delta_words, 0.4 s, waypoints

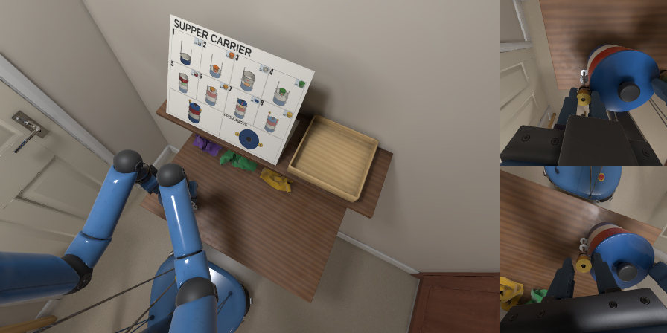R -210 858 244, 0 100 0, -100 0 -2, 34. L -337 860 286, 0 100 0, 73 0 -68, 22. Base. Camera 1037, 2 92 40, 100 -2 0

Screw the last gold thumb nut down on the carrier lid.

R right 0 ccw 46 L right 0 tipaway 0 close 7 B500500500
